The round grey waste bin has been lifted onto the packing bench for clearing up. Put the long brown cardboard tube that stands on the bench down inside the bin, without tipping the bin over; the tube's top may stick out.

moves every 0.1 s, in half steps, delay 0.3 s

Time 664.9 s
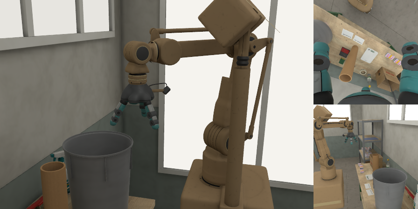C514 R486576505500600500475500403133t500420620i570540620m430540620e581519559

hold
R490502501t500504500i497498500m503498500
R473508506t500507500i494496500m506496500
R446516510t500505500i495497500m505497500
R422524514t500504499
R403532517t500504499i497498499m503498499
R395536520t500502501i497498501m503498501
R392538520t500511502i486492502m514492502
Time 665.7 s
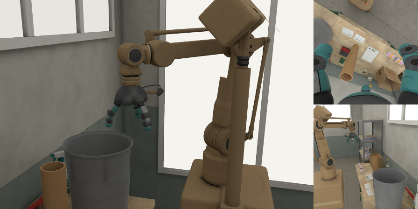C514 R479578506500600500476500403127t500426620i564537620m436537620e577519556

R392538520t500502500i499499500m501499500
R395540520t500506501i493496501m506496501
R395542520t500511500i487492500m513492500
R395544520t500497499i504502498m496502498
R396548519i507504498
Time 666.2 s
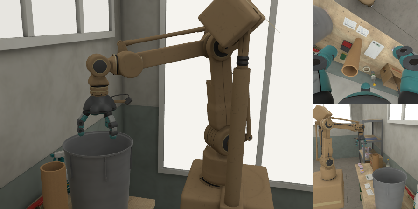C514 R451588511501600500476500403111t500433621i556533621m444533621e556519547

R401552517m490506498
R402554519
R409556518
R420556515
R440550510
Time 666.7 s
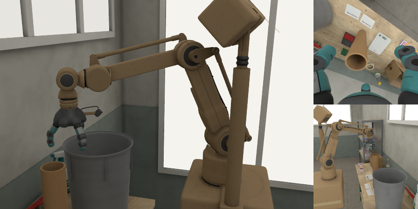C514 R424601516501600500476500403116t500431620i559534620m441534620e531527542

R460538508
R480522505
R494508503
hold
hold
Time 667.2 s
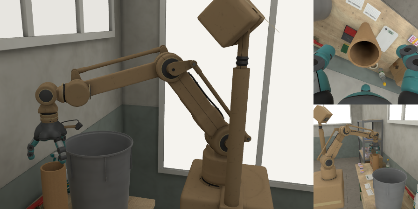C514 R408613519500600500476500403119t500430620i561535619m440535620e513538540

hold
R500502500t500501500i499500500
R500516500t500504500i496498500m503498500
R500534500t500505500i495497500m504497500
R500552500t500505500
R500564500t500505500i495497500m504497500
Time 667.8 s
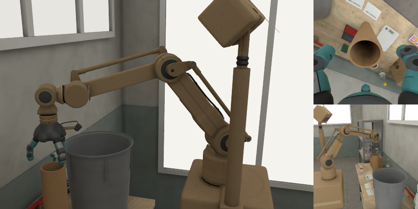C514 R407614519500600500476500403119t500430620i561535619m440535620e512538540

R500566500t500505500i495497500m504497500
R501558501t500505500i495497500m505497500
R503544500t500505500i495497500m505497500
R503530500t500505500i495497500m505497500
R500516500t500505500i495497500m505497500
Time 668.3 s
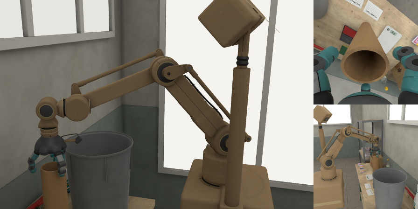C514 R407628519500600500476500403106t500437619i554531619m445532619e508541539

Rt500505500i495497500m505497500
Rt500505500i495497500m505497500
Rt500502500i495497500m504497500
Rt500499500i500500501m504497500
Rt500499500m504497500
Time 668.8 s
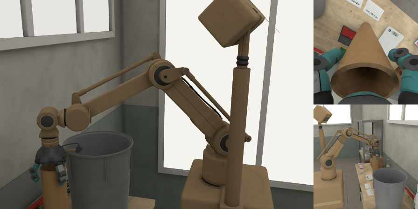C514 R407635519500600500476500403091t500444619i548528619m451528619e506544539

Ri501500500m504498500
Rm504498500
Rt500504500i496497499m504498499
Rt500511499i487492498m512493497
Rt500518497i479488495m519489494
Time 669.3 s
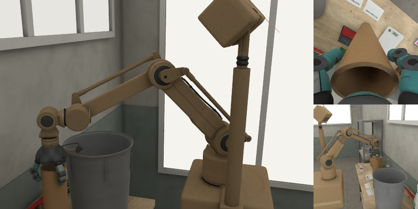C514 R407635519500600500476500403086t500444620i547527620m457525620e506544539

Rt500519496i478487493m521488492
hold
hold
R503496500i479488494m520488493
Rt500517497
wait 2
R504482502
R507466502
R511444503500500503500
R514422503498500504500
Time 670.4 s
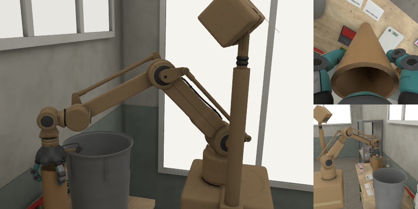C514 R407635519500600500476500403081t500446619i545526620m458524619e506544539

R518402505498500504500
R521390508498500504500
R522386512500500506500
R522386515
R524388519500500503500
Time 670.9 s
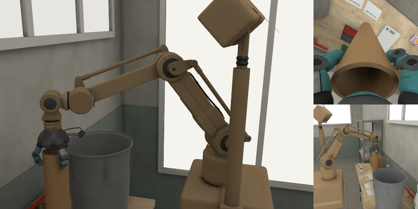C514 R410617520498600499476499403082t500446619i545526620m458524619e513537540

R523390525
R525392532500500503500
R527392537
R527394540500500503500
R529396542500500503500
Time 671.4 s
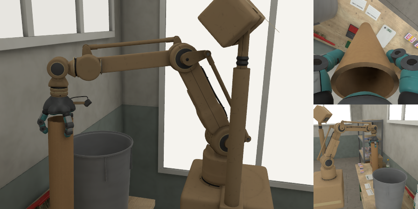C514 R416588524495600499476498403082t500446619i545526620m458524619e525529543

R530398546500500503500
R531400550
R533402555500500503500
R533404557501500504500
R534408562
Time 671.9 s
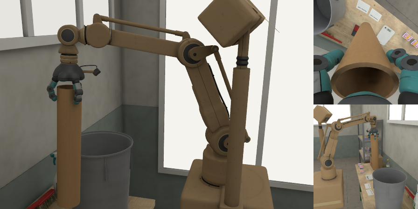C514 R422562535493600499476497403082t500446619i545526620m458524619e533525547

R535412566501500504500
R537418570503500506500
R538424577
R539434584504502504500
R537446591503502506500
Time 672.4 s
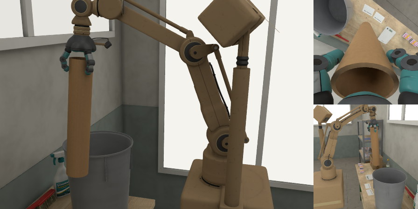C514 R431538551490600499476497403082t500446619i545526620m458524619e535524551

R537464600506500506500
R536478607506500506500
R533492610506500503500
R529502608506500503500
R526510608507500504500
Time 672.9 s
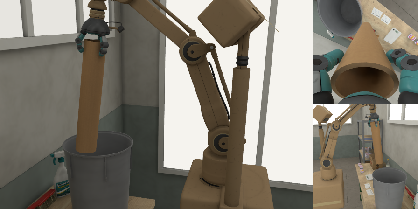C514 R440525575486599502476499403082t500446619i545526620m458524619e536524556

R526514608507502504500
R524516601507502504500
R521516588507502504500
R515514565506500503500
R510510543504500502500
